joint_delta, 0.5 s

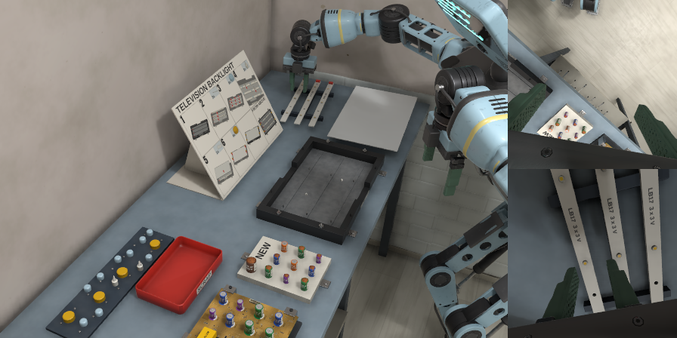R joints 132 71 -120 57 -77 76 97, 483 -674 64, -1 -1 -100, -92 40 1, 36. L joints 146 51 -78 127 124 -103 83, 341 200 316, -1 -2 -100, -2 100 -2, 110. Torso joints 357. Base. Camera 831 1127 1025, -8 -81 -59, -100 10 1

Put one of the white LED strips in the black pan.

R427457509433541458470500 B500500500
